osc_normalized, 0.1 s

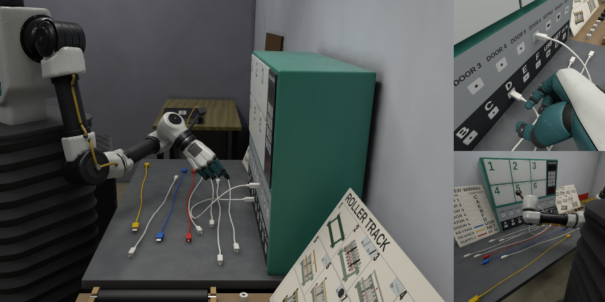R 366 -450 929, 56 -37 -74, -55 -83 0, 11, tips 15 29 125, 15 65 125, 6 43 74, -10 41 66, -22 39 59. Base. Camera -676 -1223 1386, 77 57 -28, 60 -80 2

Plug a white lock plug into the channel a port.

[0.046, 0.055, -0.004, 0.001, 0.001, 0.112, 0.78, 0.000, 0.000, 0.000, 0.000, 0.000, 0.000, 0.000, 0.000, 0.000, 0.000, 0.000, 0.000, 0.000, 0.000, 0.000, 0.000, 0.000, 0.000]
